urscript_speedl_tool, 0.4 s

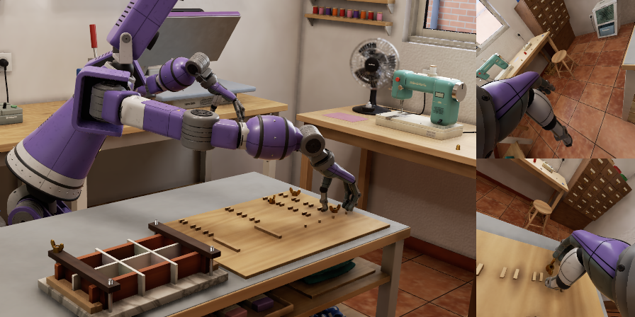R 299 624 1792, 0 100 0, 93 0 37, 48, tips 15 15 125, 21 78 126, 4 79 125, -12 79 122. L -23 533 2414, 0 100 0, -99 0 -11, 96, tips 15 12 123, 21 -106 124, 4 -106 125, -13 -107 122. Base. Camera 654, 1 27 96, 100 -4 0

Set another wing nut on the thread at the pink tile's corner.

speedl(in_tool([0.000, 0.000, 0.000, 0.00, 0.00, 0.00]), a=5) # right
rq_move(166) # right
set_thumb([0.000, 0.023, -0.002]) # right
set_index([0.000, -0.018, -0.002]) # right
set_middle([0.000, -0.014, -0.002]) # right
set_ring([0.000, -0.026, 0.000]) # right
speedl(in_tool([0.000, 0.000, 0.000, 0.00, 0.00, 0.00]), a=5) # left
rq_move(0) # left
set_thumb([0.000, 0.000, 0.000]) # left
set_index([0.000, 0.000, 0.000]) # left
set_middle([0.000, 0.000, 0.000]) # left
set_ring([0.000, 0.000, 0.000]) # left
set_base([0.000, 0.000, 0.000])
